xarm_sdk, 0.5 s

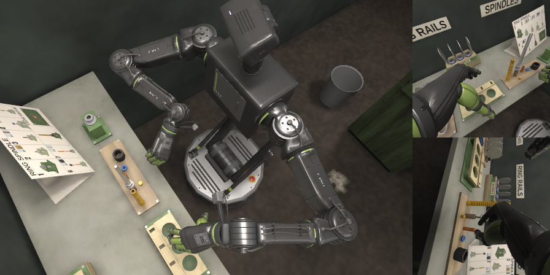R 421 -33 936, 58 -32 -75, 52 85 4, 4, tips 16 32 122, 16 59 123, 6 43 73, -10 40 65, -21 39 58. L 457 269 1089, -8 -43 -90, -98 19 0, 96, tips 15 12 123, 21 -106 124, 4 -106 125, -13 -107 122, -28 -104 102. Base. Camera 518 373 2005, -27 -30 -91, -80 59 5
right.set_servo_cartesian([421.5, -33.3, 935.7, 176.6, 41.4, 146.2])
right.set_gripper_position(34)
right.move_thumb(15.6, 32.2, 122.4)
right.move_index(16.4, 58.7, 123.0)
right.move_middle(6.4, 43.3, 72.8)
right.move_ring(-9.6, 40.4, 64.7)
right.move_little(-21.3, 38.9, 58.5)
left.set_servo_cartesian([457.3, 269.1, 1088.7, 180.0, -26.0, -100.7])
left.set_gripper_position(850)
left.move_thumb(15.1, 12.0, 123.1)
left.move_index(21.1, -105.7, 124.2)
left.move_middle(4.0, -106.2, 125.3)
left.move_ring(-12.5, -106.9, 121.5)
left.move_little(-28.1, -104.4, 102.2)
base.move(0.0, 0.0, 0.0)

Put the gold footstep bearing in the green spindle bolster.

right.set_servo_cartesian([461.7, 13.3, 861.6, 179.4, 47.1, 154.1])
right.set_gripper_position(140)
right.move_thumb(15.0, 24.9, 124.0)
right.move_index(15.4, 68.7, 124.9)
right.move_middle(6.4, 43.3, 74.6)
right.move_ring(-9.7, 40.6, 65.9)
right.move_little(-21.0, 39.0, 59.4)
left.set_servo_cartesian([457.4, 269.4, 1089.1, 179.9, -26.0, -100.6])
